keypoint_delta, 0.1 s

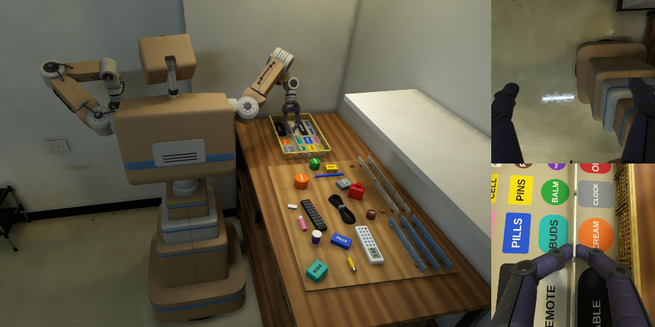R 243 835 1387, 3 83 -56, -99 -4 -11, 0, tips 0 -6 146, 0 7 146. L -583 787 1326, 0 100 0, 98 0 18, 126, tips 0 75 146, 0 -74 147. Base. Camera 882, 1 60 80, 100 -1 0

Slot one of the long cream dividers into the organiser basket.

R500506500t500523487i500466477 L500500500500500500500500500
